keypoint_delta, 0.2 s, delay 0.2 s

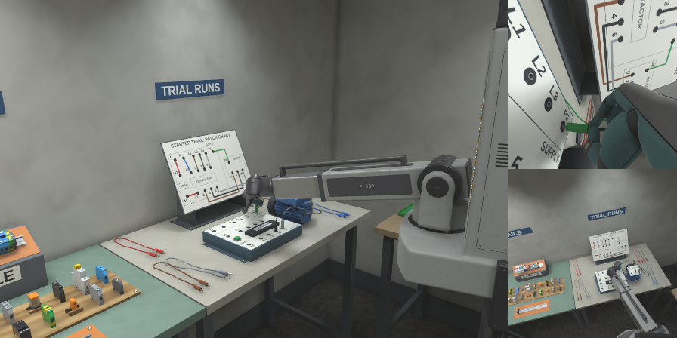R 12 584 1615, 46 70 54, -63 -17 76, 0, tips 16 41 102, 20 52 102, 7 32 70, -8 29 64, -17 31 57. Base. Camera 667, 0 26 97, 100 1 0

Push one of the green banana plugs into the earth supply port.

R501502501500500499500500499t502505499i502494496m500500500r500500499l501500500 B500500500
